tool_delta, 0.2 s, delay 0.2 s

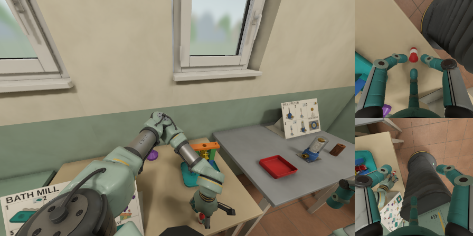R 303 277 69, 1 100 2, -38 2 -92, 104, tips 0 -60 147, 52 30 146, -52 30 147. L 107 605 235, 0 100 0, 4 0 -100, 34, tips 0 25 147, 21 -12 147, -21 -12 147. Base. Head 41 30. Camera 686, 0 50 87, 100 0 0

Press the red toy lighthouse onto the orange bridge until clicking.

R500500500t500499500i500500500m500500500 L500499526500501501500i500500500m500500500 B500500500
